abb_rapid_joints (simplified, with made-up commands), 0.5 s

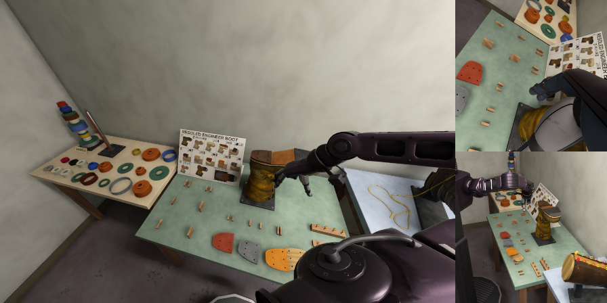R joints 39 122 -60 129 119 -38 -30, 273 -368 347, -16 -3 -99, 86 49 -16, 81, tips 13 -11 103, 20 88 105, 5 90 106, -9 34 55, -18 33 50. Torso joints 702. Base. Camera 123 -45 753, 66 -38 -65, -50 -87 0
MoveAbsJ [38.8,122.2,-60.4,128.7,118.9,-37.8,-29.7], v10, fine, tool0;
g_MoveTo 80.6;
Set_thumb [12.6,-10.8,103.1];
Set_index [20.4,87.9,104.7];
Set_middle [5.4,89.7,105.7];
Set_ring [-8.5,34.1,55.3];
Set_little [-18.0,32.8,50.2];
Set_torso [702.4];
Set_base [0.0,0.0,0.0];

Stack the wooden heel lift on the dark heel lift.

MoveAbsJ [42.8,118.5,-69.5,126.6,125.1,-46.5,-57.9], v150, fine, tool0;
Set_thumb [12.6,-11.0,103.6];
Set_index [20.3,88.4,104.6];
Set_middle [5.4,89.9,105.7];
Set_ring [-8.6,34.3,55.1];
Set_little [-17.2,33.1,49.6];
